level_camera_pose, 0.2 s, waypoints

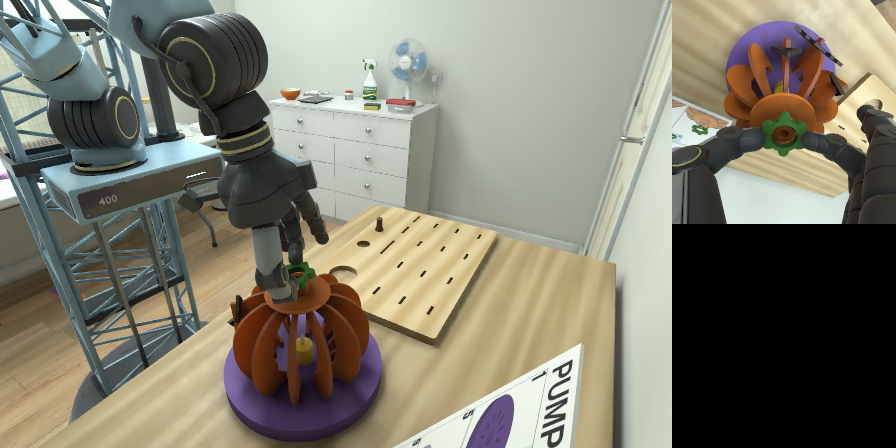R -61 297 431, 22 97 4, 4 -5 100, 39, tips 0 -33 158, 30 96 176, 0 29 160, -30 97 176. Camera 475, -1 46 89, 100 1 0
R485574358522597504504495600039t500500500i500500500m500500500r500500500

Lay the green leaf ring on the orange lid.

R486574358520598504504495600024t500504497m500491497
